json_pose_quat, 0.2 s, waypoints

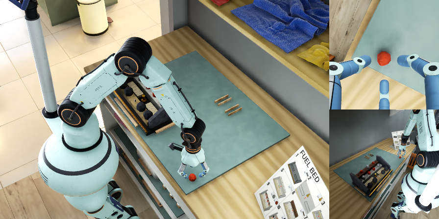R 284 -346 66, 0 0 -100, 100 4 0, 51, tips 0 -33 147, 29 17 147, -29 17 147. Base. Camera -273 -1142 1436, 34 61 -72, 85 -53 -5
{"arm": {"position": [0.284, -0.346, 0.066], "rotation": [0.001, -0.695, -0.719, -0.002], "gripper": 0.051, "thumb": [0.000, -0.033, 0.147], "index": [0.029, 0.017, 0.147], "middle": [-0.029, 0.017, 0.147]}, "base": [0.000, 0.000, 0.000]}

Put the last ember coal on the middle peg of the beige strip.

{"arm": {"position": [0.284, -0.346, 0.058], "rotation": [-0.001, -0.695, -0.719, 0.000], "middle": [-0.029, 0.018, 0.147]}, "base": [0.000, 0.000, 0.001]}
